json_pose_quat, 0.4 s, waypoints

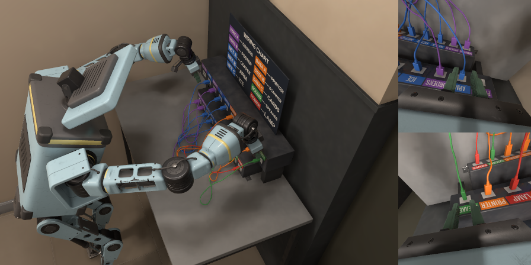R 719 -296 203, 35 1 -94, 1 100 1, 25. L 675 241 195, 32 0 -95, -1 100 0, 29. Base. Camera 129 -1118 1388, 26 63 -74, 93 -37 1
{"right": {"position": [0.719, -0.296, 0.203], "rotation": [0.177, 0.003, 0.984, 0.003], "gripper": 0.025}, "left": {"position": [0.675, 0.241, 0.195], "rotation": [0.161, -0.003, 0.987, 0.001], "gripper": 0.029}, "base": [0.000, 0.000, 0.000]}

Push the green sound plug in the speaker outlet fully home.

{"right": {"position": [0.721, -0.296, 0.166], "rotation": [0.178, 0.005, 0.984, 0.007]}, "left": {"position": [0.676, 0.240, 0.195]}}
